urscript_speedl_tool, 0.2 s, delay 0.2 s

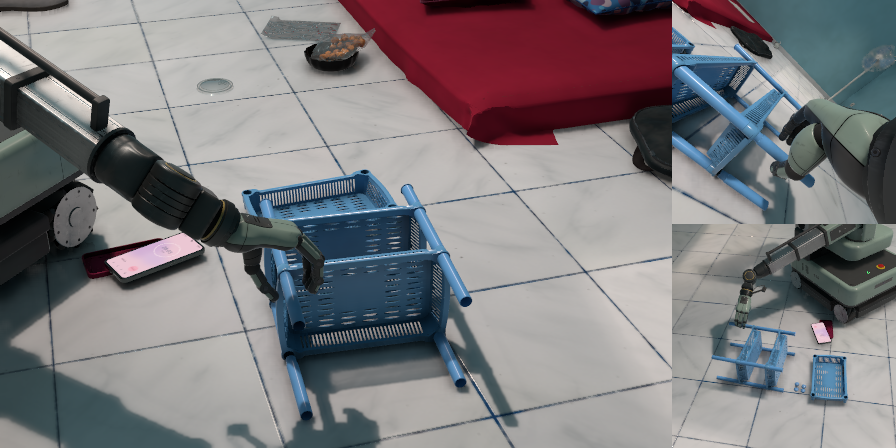R -74 819 1202, 27 96 -4, 92 -25 30, 36, tips 15 21 124, 21 72 126, 4 72 125, -13 73 122. Camera 989, -1 51 86, 100 1 0

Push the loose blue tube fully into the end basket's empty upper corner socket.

speedl(in_tool([0.001, 0.008, -0.018, 0.36, -0.12, 1.09]), a=5)
rq_move(158)
set_thumb([0.000, 0.000, 0.000])
set_index([0.000, 0.000, 0.000])
set_middle([0.000, 0.000, 0.000])
set_ring([0.000, 0.000, 0.000])
